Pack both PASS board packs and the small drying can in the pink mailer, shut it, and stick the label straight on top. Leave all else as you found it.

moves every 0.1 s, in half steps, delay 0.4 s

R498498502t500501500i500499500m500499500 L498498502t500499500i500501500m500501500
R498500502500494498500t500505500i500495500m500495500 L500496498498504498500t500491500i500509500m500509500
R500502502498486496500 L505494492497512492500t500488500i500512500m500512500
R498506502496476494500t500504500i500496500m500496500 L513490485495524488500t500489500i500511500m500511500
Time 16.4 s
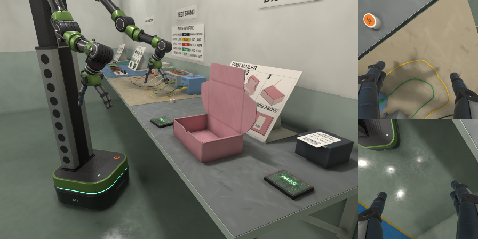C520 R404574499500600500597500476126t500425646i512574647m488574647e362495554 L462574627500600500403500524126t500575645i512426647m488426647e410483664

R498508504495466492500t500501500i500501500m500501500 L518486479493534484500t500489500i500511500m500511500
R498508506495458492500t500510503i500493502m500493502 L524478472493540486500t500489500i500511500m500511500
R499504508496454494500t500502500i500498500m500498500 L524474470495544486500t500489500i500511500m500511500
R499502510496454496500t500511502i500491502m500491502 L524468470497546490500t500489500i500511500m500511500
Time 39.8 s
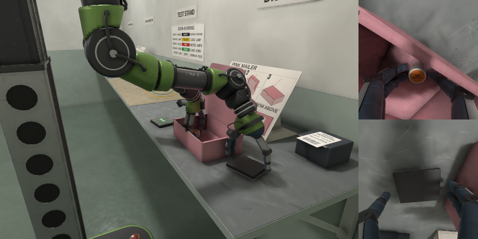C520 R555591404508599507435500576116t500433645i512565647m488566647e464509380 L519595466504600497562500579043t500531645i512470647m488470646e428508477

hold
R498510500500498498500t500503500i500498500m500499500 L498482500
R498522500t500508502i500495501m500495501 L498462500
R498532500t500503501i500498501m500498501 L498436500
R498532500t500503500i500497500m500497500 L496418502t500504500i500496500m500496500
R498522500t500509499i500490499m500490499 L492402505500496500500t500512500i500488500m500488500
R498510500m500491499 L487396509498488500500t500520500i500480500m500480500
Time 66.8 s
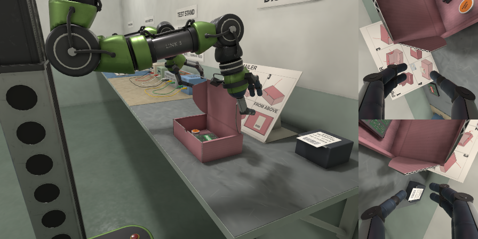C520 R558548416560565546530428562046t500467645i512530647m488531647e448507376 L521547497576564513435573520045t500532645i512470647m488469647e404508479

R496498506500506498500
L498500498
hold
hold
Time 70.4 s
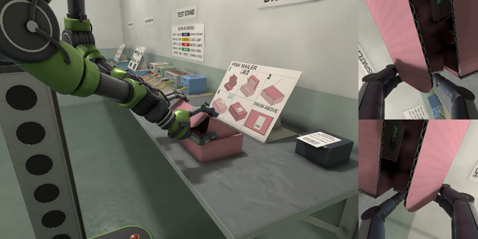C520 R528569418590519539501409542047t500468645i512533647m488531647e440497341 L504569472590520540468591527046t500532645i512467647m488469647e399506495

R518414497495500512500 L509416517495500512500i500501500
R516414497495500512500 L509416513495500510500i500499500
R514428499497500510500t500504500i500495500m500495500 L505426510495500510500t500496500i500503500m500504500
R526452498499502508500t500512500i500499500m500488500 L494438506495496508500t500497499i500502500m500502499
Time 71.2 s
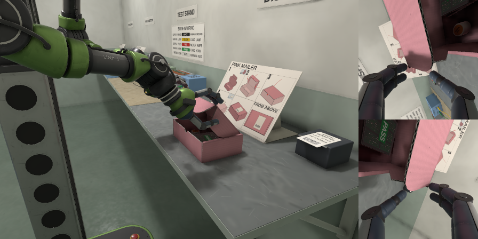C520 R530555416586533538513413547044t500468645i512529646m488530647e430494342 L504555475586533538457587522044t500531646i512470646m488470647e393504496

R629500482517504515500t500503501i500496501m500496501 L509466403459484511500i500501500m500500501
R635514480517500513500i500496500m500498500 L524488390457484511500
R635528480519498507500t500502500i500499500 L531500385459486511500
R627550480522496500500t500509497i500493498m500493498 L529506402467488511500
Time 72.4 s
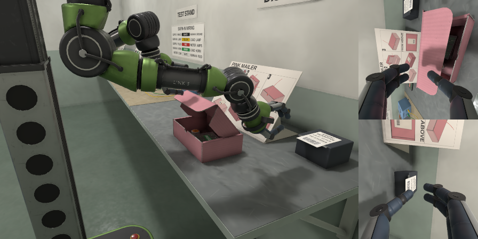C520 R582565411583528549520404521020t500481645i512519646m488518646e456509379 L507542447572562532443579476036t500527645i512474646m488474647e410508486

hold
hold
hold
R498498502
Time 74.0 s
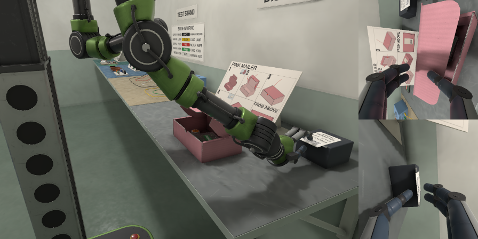C520 R600582411585504552504400502022t500480645i512519647m488519647e487506381 L512549449570565531441576473036t500527645i512474646m488474647e412509484

Rt500505500i500495500m500495500 L504536504495500512500t500502501
Rt500505500i500495500m500495500 L500538502495500510500
Rt500505500i500495500m500495500 L498538500495500508500t500502501
Rt500505500i500495500m500494500 L494538498498500502500
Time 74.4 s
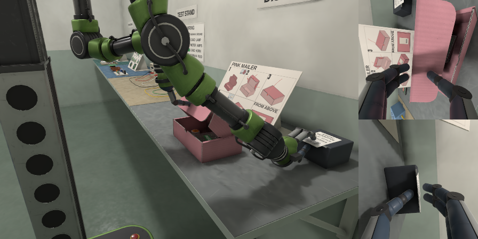C520 R604582414585500552500400500016t500483645i512516647m488516647e496503381 L513555449567568530438573472035t500526645i512474646m488474647e414509482

Rt500505500i500495500m500495500 L490538497503500492500
Rt500505500i500495500m500495500 L486538497507500483500
Rt500503498i500497498m500497498 L486536497508500479500
Rt500509494i500492495m500491495 L488534497508500479500m500500499
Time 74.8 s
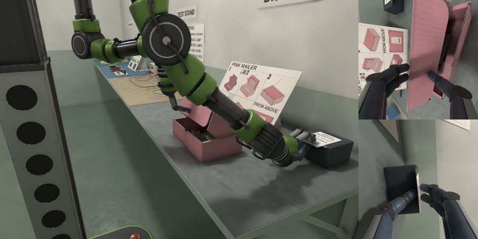C520 R604583414585501552500400500005t500489645i512511647m488511647e496503382 L514561449562573528433568470036t500527646i512474646m488474647e415509481

Rt500516490i500487493m500487492 L490532497508500479500
Rt500516491m500487493 L490530497508500479500
Rm500487494 L490526497509502481500m500501500
L492520499507502485500t500499500
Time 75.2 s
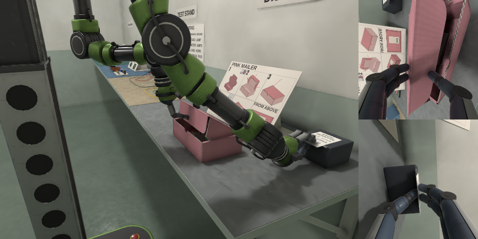C520 R604582413585500552500400500000t500493646i512507647m488507647e496503382 L512567449566569530437573472037t500528646i512474646m488474647e413509483

hold
L496506500502500496500
Li500501500m500502500
hold
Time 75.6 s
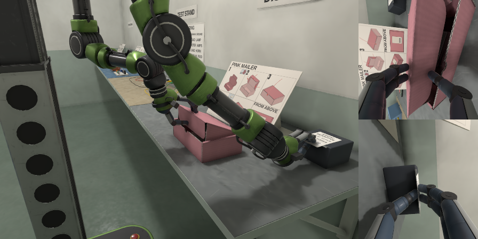C520 R605582414585500552500400500000t500494644i512506646m488506646e496503382 L511572448573559533446580475037t500528646i512473646m488473646e411509484

hold
L496498500496500506500i500502500
L492496499493500515500m500503500
L488494499490500525500t500499500
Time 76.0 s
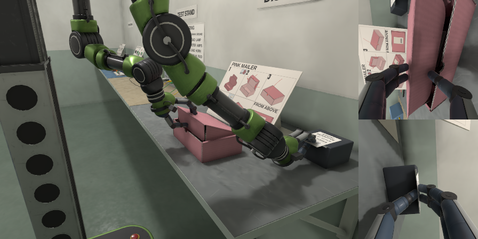C520 R605582414585500552500400500000t500494644i512506646m488506646e496503382 L510573448575556534449583477037t500528646i512473647m488473647e411509485

L484494495486500531500i500503500
L481500493484500533500t500498499
L479508492486500531500t500497499i500505499m500505499
R496488500 L479520492490500525500
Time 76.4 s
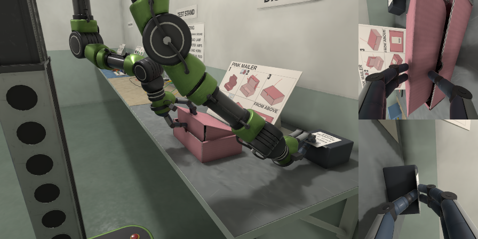C520 R605582414585500552500400500000t500494644i512506646m488506646e496503382 L510573448573560533445580475039t500528646i512472647m488472647e411509485

R496478500 L481532493493500517500t500501500m500505499
R496466500 L486538495t500501500i500504499
R498456500 L488538497
R500440502 L490530497m500504498
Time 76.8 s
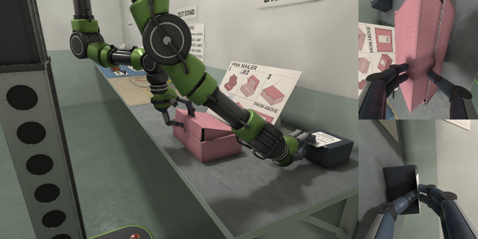C520 R605582414585500552500400500000t500494644i512506646m488506646e496503382 L507574447561575527432566469036t500526645i512473647m488473647e412509483

R502426502t500520490i500493497m500493497 L490524499
R490420507i500492496m500492496 L492522501
R475434516t500518491i500490495m500489495 L494520500m500501500
R446448532500502500500m500489494
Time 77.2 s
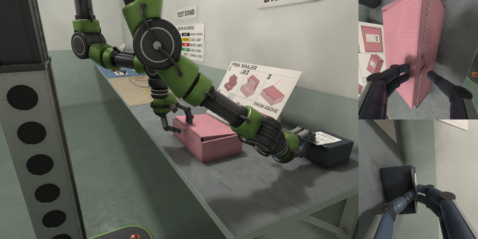C520 R605579414585502553502400501000t500489646i512502644m488502645e491505381 L505580446556579526428562468035t500527645i512475647m488475647e414509482

R417464548498504502500 L500504500i500501499
R390476558498504504500 L500484502i500501500m500500501
R380480561496504504500 L498464502500504502500t500497500m500499501
R378484559496502504500 L493444509500512502500t500496501i500499501m500498501
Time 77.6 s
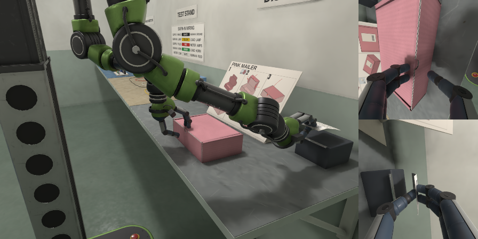C520 R602567415585501552501400501000t500491645i512503644m488503645e481507381 L504584445557578526429562468034t500527645i512475646m488476646e414509482

R380488557496502506500 L489436517498524504500t500496500
R384490555498500506500 L484444527500536504500t500495500i500499500
R388492553498500506500 L485456537500544506500t500495500
R391494550498498506500 L485470545502546506500t500495500
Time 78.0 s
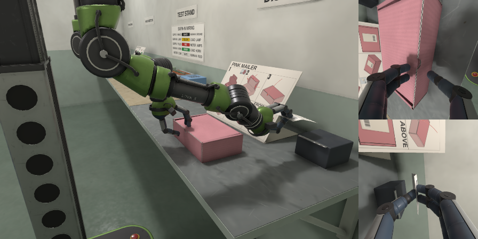C520 R586563424586505550504400503000t500491645i512503644m488503644e463509380 L504581446556579525428562469033t500526645i512476646m488476646e414509482

R393494550498498506500 L488478549502548506500t500495500
R397494548498498506500 L488486553502548504500t500495500
R399494546500496506500 L490490555502548504500t500495500
R399494544500496506500i500489494 L490494557502546504500t500495500
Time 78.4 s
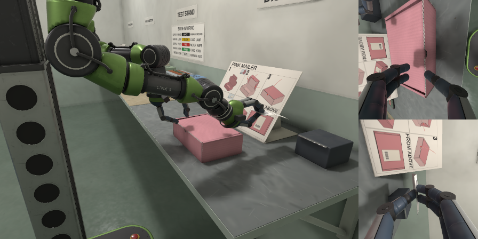C520 R566562433586509549508400504000t500491645i512503644m488503644e448507373 L502572450558581513421559484028t500520646i512475647m488475647e408508485

R399496542500496506500 L492494557502546504500t500495500
R399496542498496506500 L490496555502546504500t500495500
R403496541 L492496555504546504500t500495500
R416498534498498504500 L492496555504546504500t500495500
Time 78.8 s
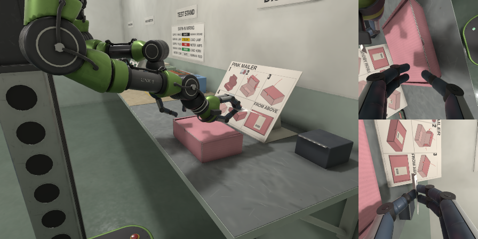C520 R549561441585513550512401506000t500491645i512503644m488503644e442505363 L500569458557582497418557507022t500514646i512475646m488475647e402507486

R434500527 L492496557504546504500t500496498i500504499m500505499
R459500515 L490496557502546504500t500498500i500503500m500504500
R479502508 L490498559502546504500i500504500m500505500
L490496559502548504500i500504501m500504500
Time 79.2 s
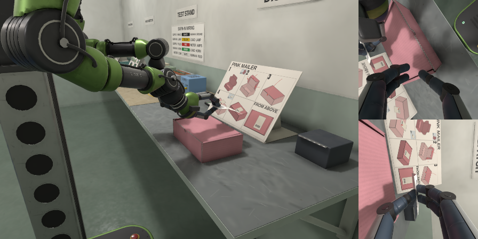C520 R532561447584516552515401507000t500491645i512503644m488503644e445503352 L499569467552583483422555529016t500508646i512475646m488475647e398507483

L490496559502548504500i500504500m500505500
L490496559502548504500i500505500m500505500
L490496559502548502500i500505500m500505500
L488496559502548502500i500505500m500505500
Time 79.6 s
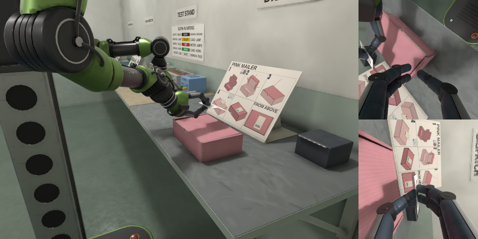C520 R526561450584517552516401507000t500491645i512503644m488503644e451503348 L497568477544585471431553549010t500506645i512478646m488479647e398507479

L488496559502548504500i500505500m500505500
L490496551502542504500i500505500m500505500
Rt500517492m500488494 L493496541502532502500i500505500m500505500
L496498524502520502500i500505500m500505500
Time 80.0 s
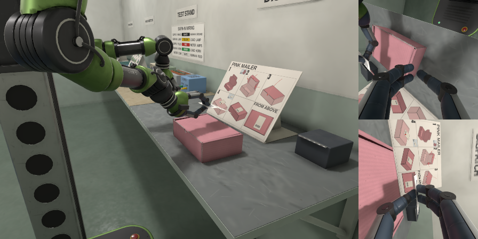C520 R526561450584517552516401507000t500491645i512503644m488503644e451503348 L495568486533586460447552567004t500506646i512484647m488484647e402508477

Li500505500m500505500
Li500505500m500505500
Lt500497499i500502499m500502499
L498498500t500490495i500507496m500507496
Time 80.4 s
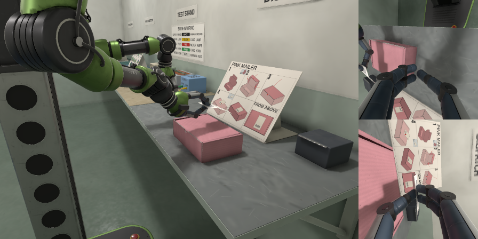C520 R526561450584517552516401507000t500491645i512503644m488503644e451503348 L494567494522586454463551578000t500506646i512489647m488490647e407508476

Lt500484491i500512494m500512494
R494504496500498500500 L506500494i500511495
R483512489 L518502479502500500500t500493497i500505498m500506498
R473522484500498502500 L535504463t500500501i500500501m500501500
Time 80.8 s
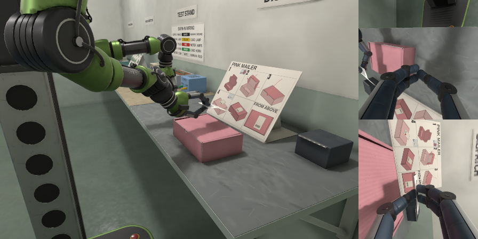C520 R526561450584517552516401507000t500491645i512503644m488503644e451503348 L493567495520587454464550579000t500505645i512494646m488494646e408508477

R467528482498498502500 L548504450504500500500t500501501i500499501m500500501
R467530484498498504500 L556504444504500502500m500499500
R469532486498498504500 L560506441504500502500m500500499
R473530488498500506500 L562506441504500502500m500501499
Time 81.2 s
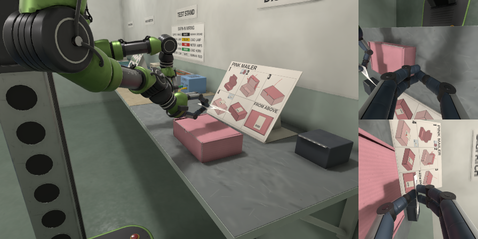C520 R524562449583517552516402507000t500491645i512503644m488503644e451502348 L495568494520587455464549579000t500502644i512495645m488496646e408508477

R477528490497500508500 L562506441t500499499
R483526493495500512500 L560506439504500502500
R488526495491500519500 L558506439
R492524497490500523500 L558506439504498502500m500502500
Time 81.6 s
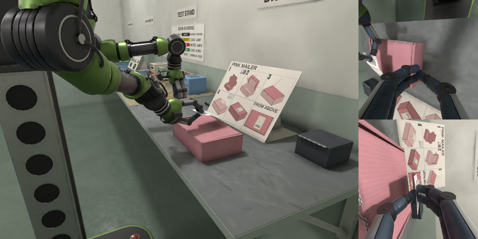C520 R519568447583519553518402508000t500491645i512503644m488503644e452501345 L505569485519588457464547581000t500503645i512494646m488494646e414509480

R496518498488500527500 L560504441
R498514500486500529500 L560504441504500500500
R500506502486500531500 L560504441504500500500
R502504504486500533500 L558506441504500502500
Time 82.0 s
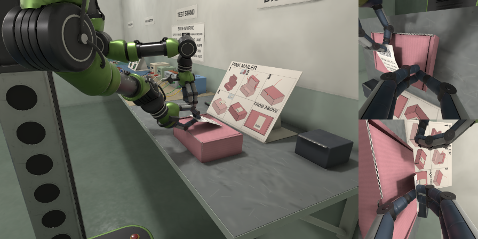C520 R517572445581528552525404511000t500491645i512503644m488503644e453501345 L515570475518589459463545582000t500503644i512494646m488494646e424509480

R504500504486500533500t500516493i500488494 L554508446504500502500
R502500504486500531500 L545514454
R502500504488498529500 L528520470502500500500
R500500502492498523500 L513526483
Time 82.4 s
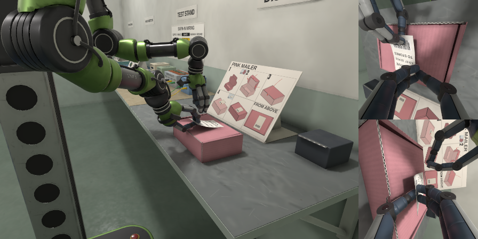C520 R516575445575545549541411519000t500491645i512503644m488503644e450502347 L525571465518591461463542583000t500503644i512494646m488495646e435507479

R500498502 L502530494
L498530498
L496528500
Rt500508496i500494497m500494497 L496522500
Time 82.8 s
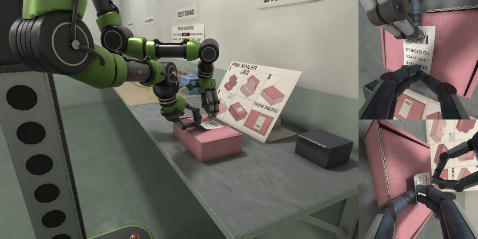C520 R517576446565561545556421525000t500491646i512503644m488503644e448504353 L533574458517591463462541583000t500503644i512494646m488495646e445505476

Rt500501500i500499500m500499500 L496514500t500496498i500503498m500503498
R498500500t500498500i500502500m500501500 Lt500491496i500509496m500509496
Rt500497500i500503500m500503500 Lt500486492i500514493m500514493
Rt500496500i500504500m500504500 Li500513494
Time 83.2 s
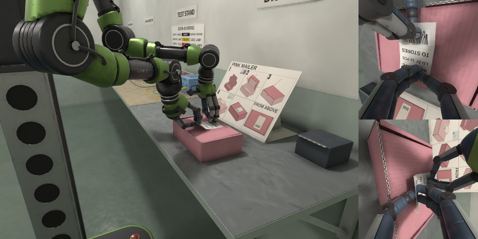C520 R517576446563564545559424527000t500491646i512503644m488503644e448504355 L533579458517591463462541583000t500502644i512494646m488495646e446504476

Rt500494500i500507501m500508501 L496508500
Rt500495499i500507501m500508501 Lt500488493
R498500500498500500500t500496499i500506501m500507501
Ri500504501m500504501
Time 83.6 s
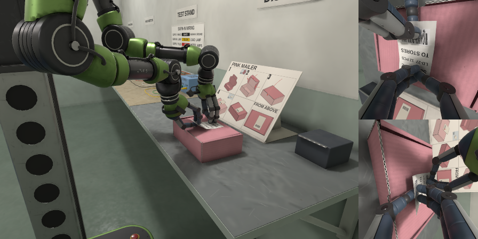C520 R517576446563564545559424527000t500488646i512505644m488505644e448504355 L533579458518591463463541583000t500499642i512495645m488495645e446504476

Ri500503501
R494498498498500502500i500502501
R492498497496500506500m500501501 Lt500490495i500510496m500511496
R488498495495500510500 Lt500497498i500504498m500506498
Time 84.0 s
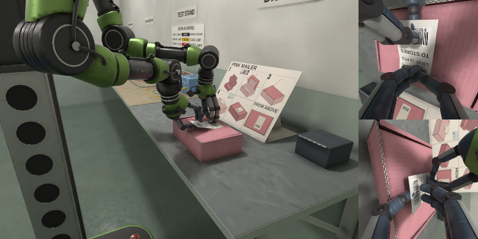C520 R517576446563564544559424527013t500483645i512512645m488513646e448504355 L533579458518591463463541583000t500499642i512496645m488495645e446504476

R483498491495500514500t500501500 Lt500503501i500499500m500501500
R481498489493500515500 Lt500503501i500499500m500500501
R479498490493500515500 Lt500497498i500505498m500505498
R477498490493500515500 Lt500490494i500511495m500511495
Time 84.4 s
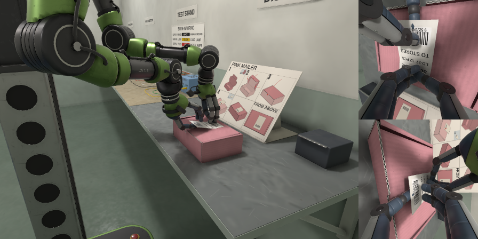C520 R517576446562565544560425528015t500482645i512514646m488515647e449504356 L533579458518591463463541583000t500499642i512496645m488495645e446504476

R477498490493500515500 Lt500487493i500513494m500514494
R473494488
R469490486497500508500 Lm500513495
R465488485
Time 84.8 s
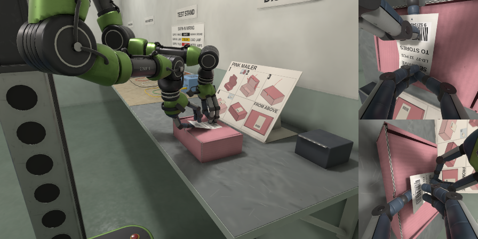C520 R515576445556571541566431530013t500484645i512514646m488515647e448505357 L533579458518591463463541583000t500500642i512494645m488494646e446504476

R465486487 Lt500489494
R471488488
R483492493
Lt500491496i500510496m500511496
